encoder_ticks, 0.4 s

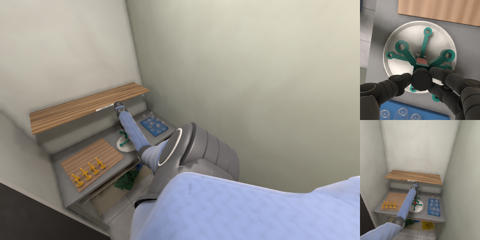R joints 32 24 32 68 3 -106 -23, 764 -813 972, 1 -1 -100, 95 -32 2, 28, tips 0 -25 176, 15 26 177, -15 25 177. Torso joints 931. Base. Head -77 38. Camera 75 -93 1759, 18 -76 -62, -97 -23 0
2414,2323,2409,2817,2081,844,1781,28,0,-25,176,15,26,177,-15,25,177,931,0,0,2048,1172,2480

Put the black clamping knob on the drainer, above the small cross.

2411,2345,2322,2797,2340,836,2160,13,0,3,163,15,2,169,-15,3,169,931,0,0,2048,1173,2480
